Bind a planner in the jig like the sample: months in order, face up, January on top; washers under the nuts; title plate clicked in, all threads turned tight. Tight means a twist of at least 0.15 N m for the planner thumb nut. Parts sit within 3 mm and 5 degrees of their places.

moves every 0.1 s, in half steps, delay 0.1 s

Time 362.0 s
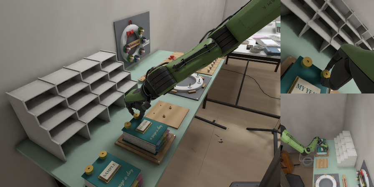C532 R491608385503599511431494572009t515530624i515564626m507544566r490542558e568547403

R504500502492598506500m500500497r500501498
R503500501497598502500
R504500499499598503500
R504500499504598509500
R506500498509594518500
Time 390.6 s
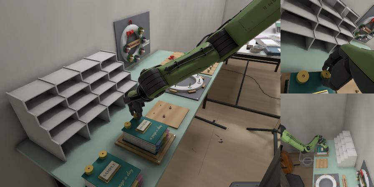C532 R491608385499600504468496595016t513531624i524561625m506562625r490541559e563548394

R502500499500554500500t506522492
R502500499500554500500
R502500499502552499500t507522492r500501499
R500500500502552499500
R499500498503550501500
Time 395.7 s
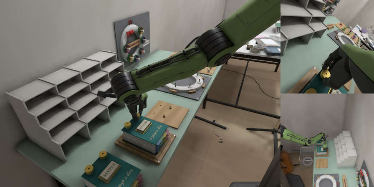C532 R491608385502600505527495596018t510530624i525563626m505563626r489544555e552543378

Rt501497500i500504500m500504500
Rt502493500i500507500m500507500r500499502
Rt503485500i499514500m500514500r500499505
Rt503486500i499513500m501513500
Rt503490500r501499505
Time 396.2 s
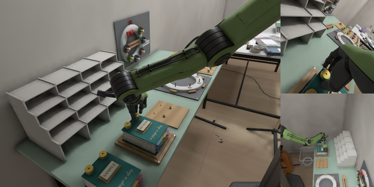C532 R491608385502600505528495596047t513516624i524578626m506578626r489543560e552543378

Rr501499505
hold
Rr500498504
Rt501500500
hold
hold
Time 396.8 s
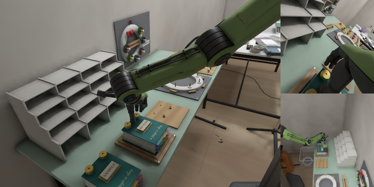C532 R491608385502600505528495596052t515513624i524580626m506580626r490540566e552543378

hold
R500490500501494502500
R498470501502482503500
R500456500502464503500
R506456494502446503500
R516458487502436503500
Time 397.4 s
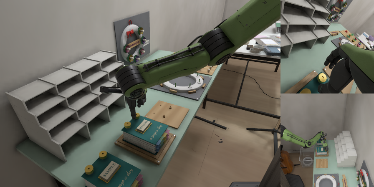C532 R491599384497600507496493600052t515513624i524580626m506580626r490540566e558546388

R524456479504434502500
R533452471506432501500
R540450463507432500500
R543454464507438500500
R541462468506450498500
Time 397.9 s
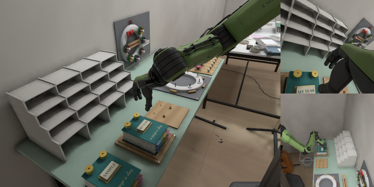C532 R500587378491599509443487581052t515513624i524580626m506580626r490540566e569545408

R529474476504468499500
R513488487502486499500
hold
hold
hold
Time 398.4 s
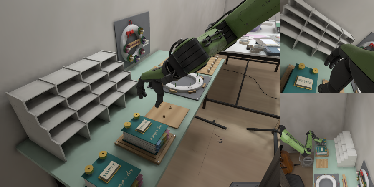C532 R504583374491599510431486571052t515513624i524580626m506580626r490540566e570543411

hold
hold
hold
hold
hold
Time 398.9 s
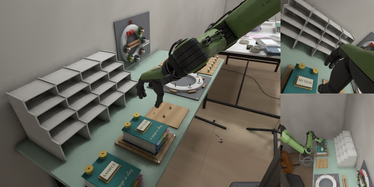C532 R504583374491599510431486571052t515513624i524580626m506580626r490540566e570543411

hold
hold
hold
hold
hold
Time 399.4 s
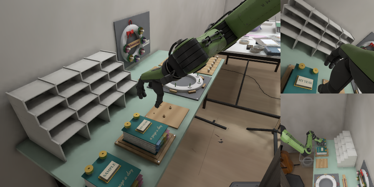C532 R504583374491599510431486572052t515513624i524580626m506580626r490540566e570543411

done
